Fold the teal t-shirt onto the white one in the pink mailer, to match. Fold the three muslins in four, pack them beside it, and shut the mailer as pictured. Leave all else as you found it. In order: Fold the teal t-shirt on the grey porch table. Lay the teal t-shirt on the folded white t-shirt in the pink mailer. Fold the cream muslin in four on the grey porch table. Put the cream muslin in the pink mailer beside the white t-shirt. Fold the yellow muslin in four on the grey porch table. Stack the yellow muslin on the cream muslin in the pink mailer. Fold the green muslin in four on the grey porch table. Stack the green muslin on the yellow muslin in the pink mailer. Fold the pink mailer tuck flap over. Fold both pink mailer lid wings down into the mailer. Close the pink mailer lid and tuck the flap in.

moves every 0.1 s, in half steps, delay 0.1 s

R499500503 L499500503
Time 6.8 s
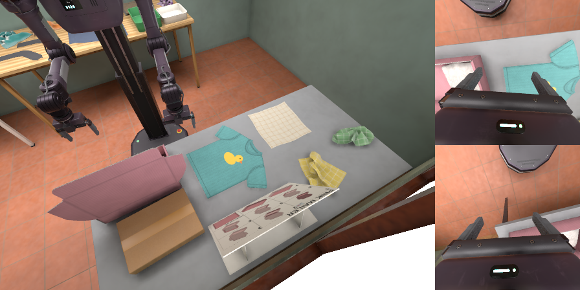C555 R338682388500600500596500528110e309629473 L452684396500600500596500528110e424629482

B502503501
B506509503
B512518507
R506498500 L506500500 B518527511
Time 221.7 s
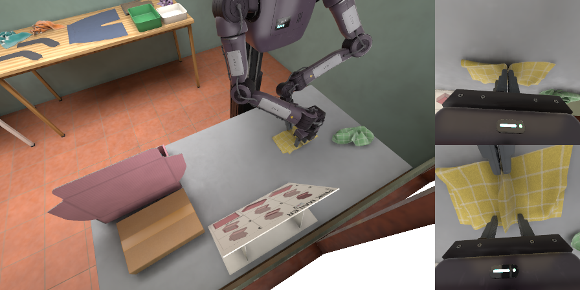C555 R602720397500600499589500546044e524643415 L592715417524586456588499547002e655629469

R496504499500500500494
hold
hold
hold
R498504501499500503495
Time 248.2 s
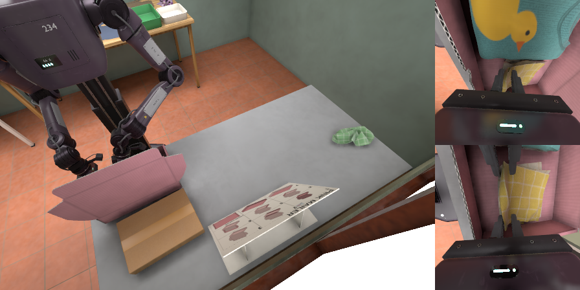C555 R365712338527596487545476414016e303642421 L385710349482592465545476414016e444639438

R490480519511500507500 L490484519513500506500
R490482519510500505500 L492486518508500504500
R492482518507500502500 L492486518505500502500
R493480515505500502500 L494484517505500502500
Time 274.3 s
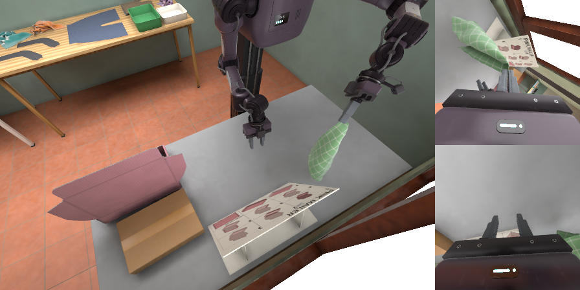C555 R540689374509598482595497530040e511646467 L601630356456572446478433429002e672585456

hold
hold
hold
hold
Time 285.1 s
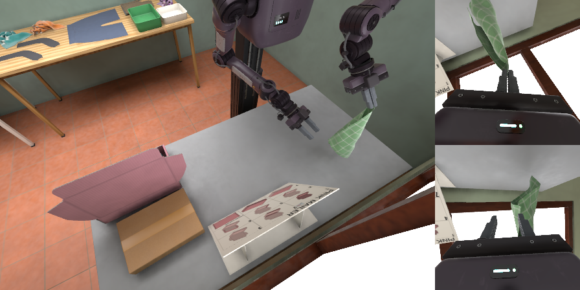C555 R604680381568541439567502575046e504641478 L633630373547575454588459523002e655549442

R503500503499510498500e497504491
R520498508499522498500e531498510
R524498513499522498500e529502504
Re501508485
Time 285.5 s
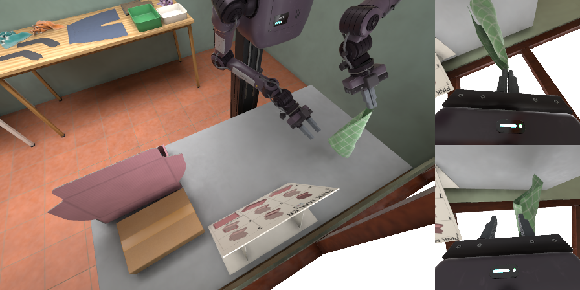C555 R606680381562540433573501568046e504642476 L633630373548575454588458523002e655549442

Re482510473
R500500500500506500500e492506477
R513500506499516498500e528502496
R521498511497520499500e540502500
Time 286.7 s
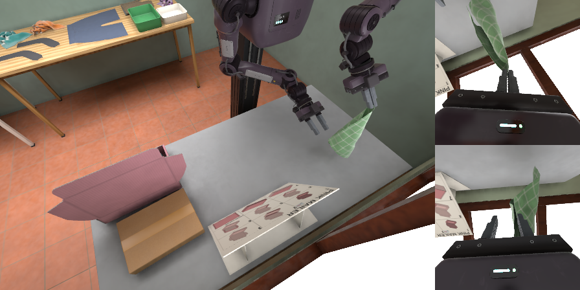C555 R613680385544538419588500548043e512646466 L633630373547575454588459523002e655549442

R503502503500508500497e519504482
R511498507499512498500e535500490
R511496507499508498500e522502479
Re504504469
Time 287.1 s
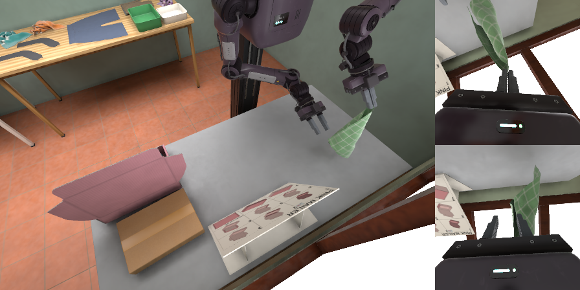C555 R614680385540538416590500543040e515647462 L633630373547575454588458523002e655549442

R498500501500502500500e502504470
R501500502500506500500e514502486
R506500504500506500500
hold
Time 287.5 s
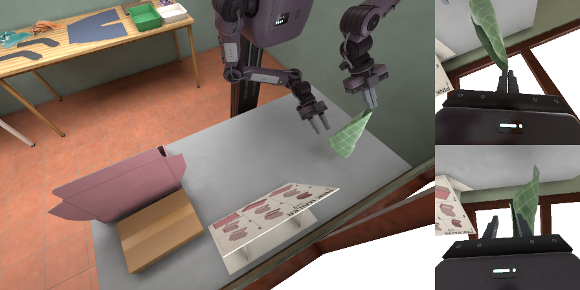C555 R615680385537538415592500540040e517647456 L633630373547575454588458523002e655549442

hold
hold
R501504491500502500497
R508510482
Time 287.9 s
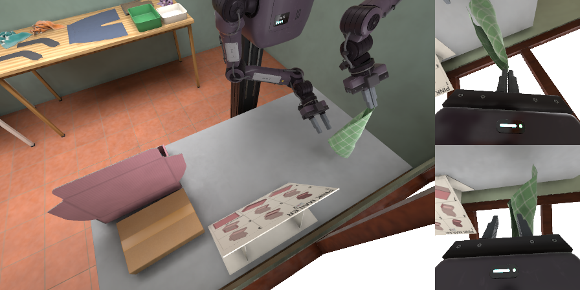C555 R616680386536538415592500539040e518647457 L633630373547575454588459523002e655549442

R515514476
R516516473e515500471
R513514472500498500493e514500467
R511514471500498500493e514498467
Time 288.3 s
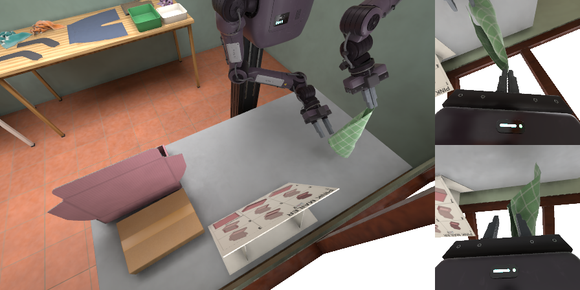C555 R619683380535538414593500538037e522647453 L633630373547575454588459523002e655549442

R511512477e512498470
R507508485500500500500e510498475
R504504492e505500485
hold
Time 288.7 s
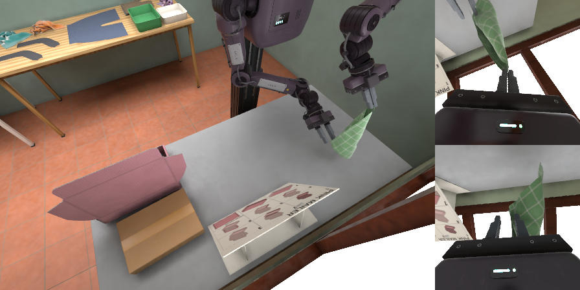C555 R621686375536538414592500538030e524647447 L633630373547575454588459523002e655549442

hold
hold
hold
hold
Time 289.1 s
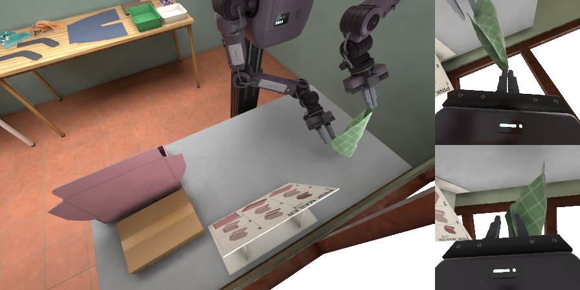C555 R622686375536538414592500538030e525647446 L633630373547575454588459523002e655549442

hold
hold
hold
hold
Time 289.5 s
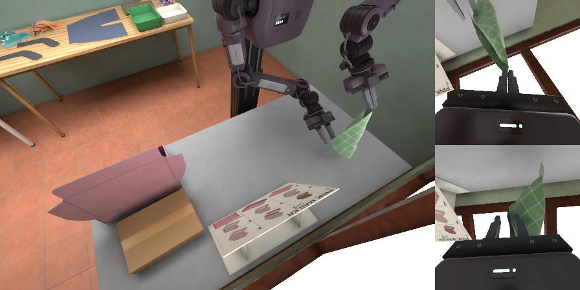C555 R622686374536538414592500539030e525647446 L633630373547575454588459523002e655549442

hold
hold
hold
hold
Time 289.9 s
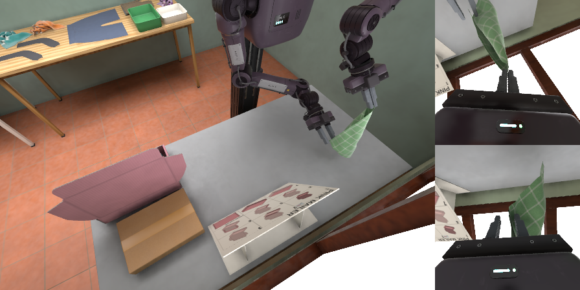C555 R622686374536538414592500538030e525647446 L633630373547575454588459523002e655549442

hold
hold
hold
hold
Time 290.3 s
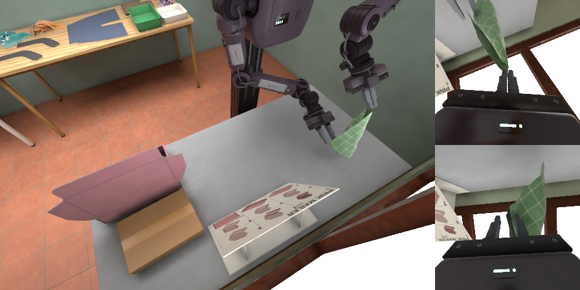C555 R622686374536538414592500538030e525647446 L633630373547575454588459523002e655549442

hold
R498500501500500500496
R498500501500500500492
R497500499
R499500498499500498488
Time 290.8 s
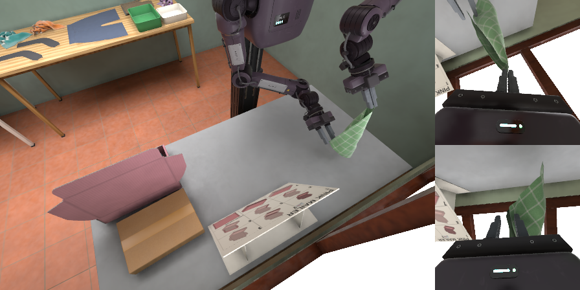C555 R622686374536538415592500539022e525647446 L633630373547575454588459523002e655549442

hold
R499498498500500500496
hold
R497500499500500500496
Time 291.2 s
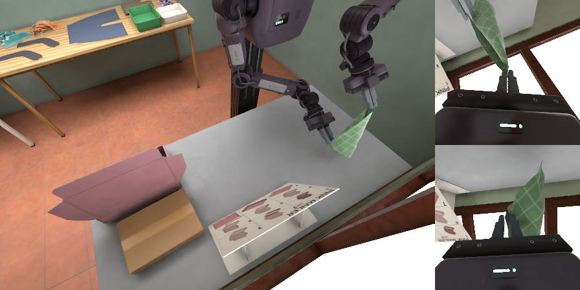C555 R622686374536537414592500539013e525647446 L633630373547575454588459523002e655549442

hold
R499500498
hold
R500500500500500500495
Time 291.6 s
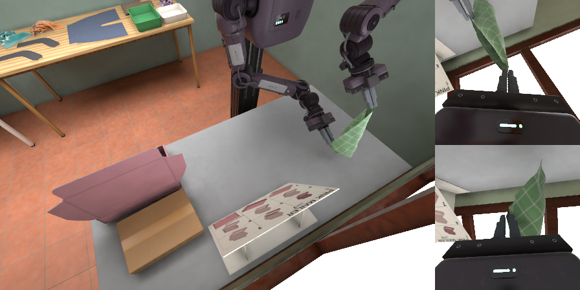C555 R622686373536538414592500538008e525647446 L633630373547575454588459523002e655549442

hold
R497498499
hold
hold
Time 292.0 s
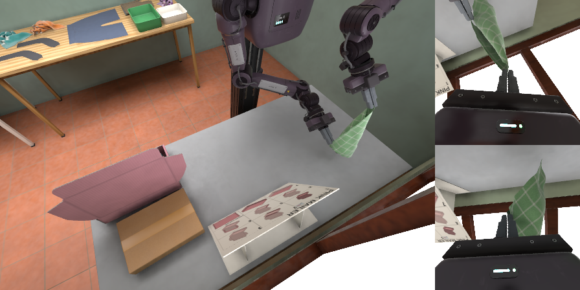C555 R622686373536538415592500538002e525647446 L633630373547575454588459523002e655549442

hold
hold
hold
hold
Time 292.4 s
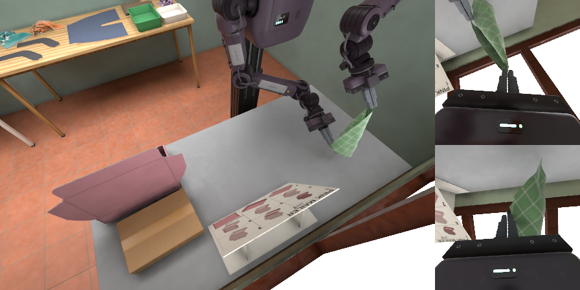C555 R622686373536538415592500539002e525647446 L633630373547575454588459523002e655549442

hold
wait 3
R483486494501494508500 L510506511493498505500e514492514
R465472487502488516500 L525516521484496510500e528486530
R457464486503484520500 L531520527479492512500e542496540
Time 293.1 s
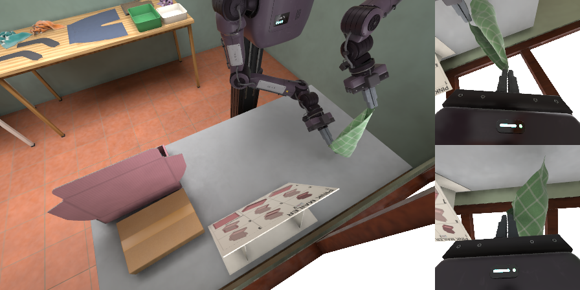C555 R619684371537540416591504541002e523647445 L635631374546574451589461526002e656548444

R454460485502482523500 L532522529478490515500
R458460483501482525500 L529522526479490518500e556532548
R462462484501482525500 L523522523482488519500e551534545
R471466489500482523500 L518518519485488518500
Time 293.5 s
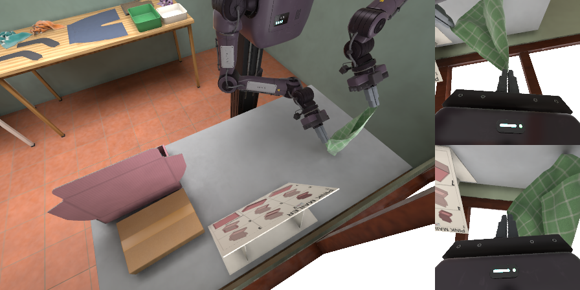C555 R610676368540548422582519553002e509648439 L642636380541571443590477537002e666551453

R476468494499484522500 L509514514487488517500
R481470494497486522500 L504512511488486519500
R483470495497486522500 L502512512489484521500
R486472497497486522500 L503510509489482521500e528550530
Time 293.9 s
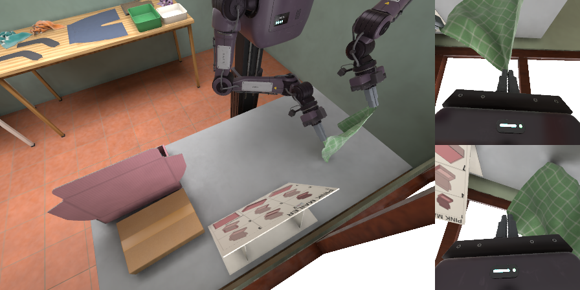C555 R605669366540554426571533563002e503647434 L644640383537571440587495548002e673556461

R488474496497486522500 L503510509489482521500e533574537
R488474496496486523500 L503510509488482519500e529586538
R489474498495486521500 L502508510488482519500e521590541
R489476498497486520500 L502508510488482519500e514588544
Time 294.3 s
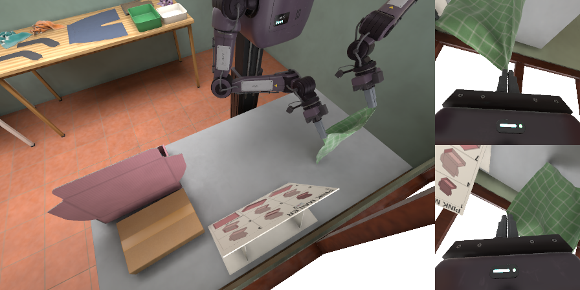C555 R603663365538559429556546569002e502645428 L645642384534571439579513560002e679570468

R489480498497486520500 L501508508488482519500e504586541
R489482498497486520500 L500508506490482519500e496582536
R489484498496488518500 L498508507490482519500e489578534
R491484499495488517500 L498506507489480517500e490572531
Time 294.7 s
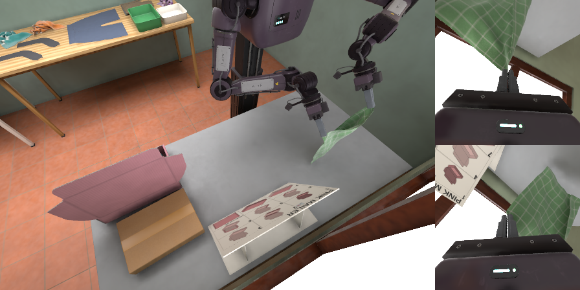C555 R600659364536563431541555573002e501643421 L646644386533571438567529568002e681589477

R492488501496486518500 L498506507489480517500e485568529
R492488501496486518500 L496506506490480519500e481566528
R490490502495486517500 L496508506488480519500e476564532
R490490502497486516500 L496506508488478519500e474562535
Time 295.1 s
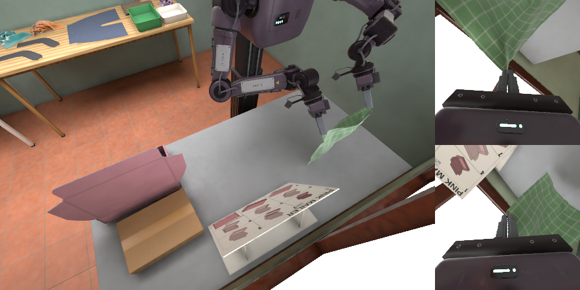C555 R599656364535566433525562574002e500640415 L646646387532571437551543575002e677604484

R491490503495486517500 L497506510489478521500e469556532
R491490503494484517500 L496506508489476521500e469552531
R492492503495484517500 L496506506489476521500e470550530
R492492501495484517500 L496506506487474522500e470540530
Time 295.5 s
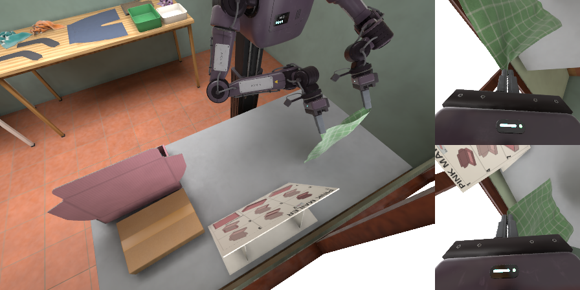C555 R597654364534568435508567574002e498637410 L645648389532571437529556577002e671617491

R491492503495484517500 L496506508487474522500e472532529
R491492503495484517500 L496504508489476521500
R492492503495484515500 L496504508489476521500
R493494505494486513500 L496504508489476521500
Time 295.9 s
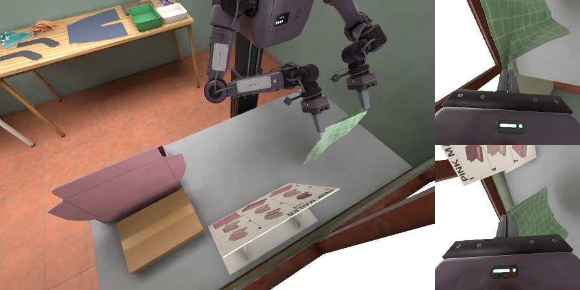C555 R595653364533569436490570571002e496636409 L645649390532570437504566575002e665625497

R493494505494486513500 L496504508490478521500
R492494503496486512500 L498504505492480518500
R492496503495488510500 L498502505491482516500
R495496504497490510500 L498502505492484514500e485510518
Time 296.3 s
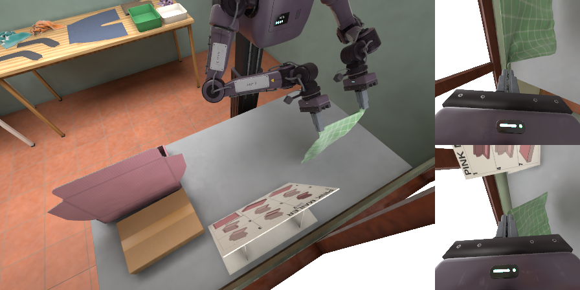C555 R594652365533570437476571566002e494636409 L645651391532571437482570569002e659630502

R497496503496492508500 L498502505493486511500
R497498503498494505500 L497502503495488508500e483508512
R496498501498496505500 L499500503496490508500
hold
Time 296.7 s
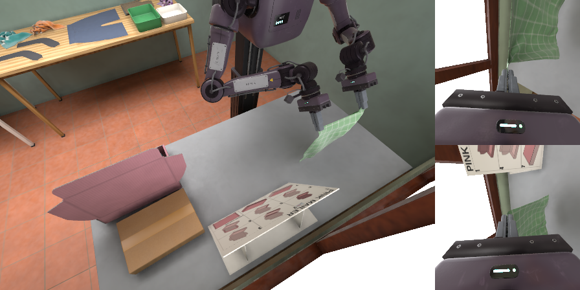C555 R594651365533571437468571563002e493635409 L644651392532571437469571564002e656632506

hold
hold
hold
hold
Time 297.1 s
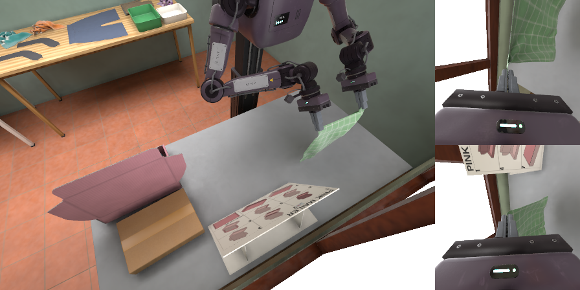C555 R594651365532571437468571563002e493635408 L644651392533571437467571563002e655633506

hold
hold
hold
hold
hold
